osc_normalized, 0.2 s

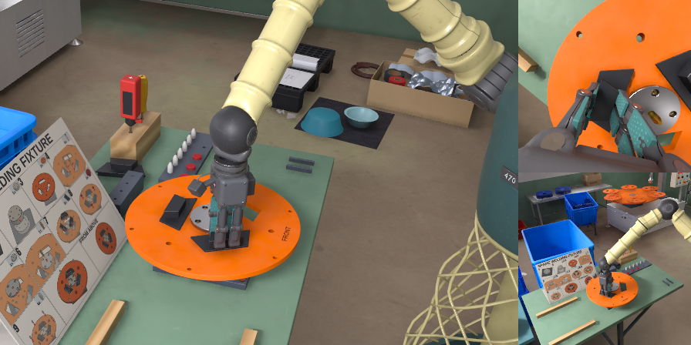R 801 -156 115, 1 1 -100, -17 -99 -1, 30. Base. Camera 1308 813 911, -44 -74 -51, -88 46 9

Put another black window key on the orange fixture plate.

[0.000, 0.000, 0.000, 0.000, 0.000, 0.000, 1.00, 0.000, 0.000, 0.000]
